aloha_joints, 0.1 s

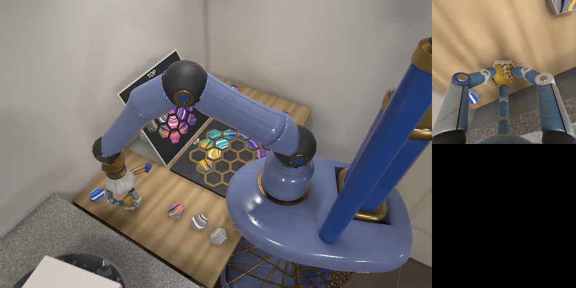R joints -13 46 -6 95 7 40 -94, 554 80 50, 0 0 -100, -14 99 0, 34, tips 0 -25 147, 22 13 147, -21 12 147. Torso joints 579. Base. Camera 168 542 892, 12 -66 -74, -99 -17 -1
[-0.230, 0.801, -0.099, 1.653, 0.115, 0.697, -1.639, 0.24, 0.000, -0.025, 0.147, 0.022, 0.013, 0.147, -0.021, 0.012, 0.147, 0.579, 0.000, 0.000, 0.000]

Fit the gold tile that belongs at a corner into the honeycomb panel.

[-0.235, 0.730, -0.144, 1.719, 0.154, 0.707, -1.519, 0.14, 0.000, -0.016, 0.144, 0.009, 0.006, 0.142, -0.011, 0.006, 0.142, 0.579, 0.000, 0.000, 0.000]
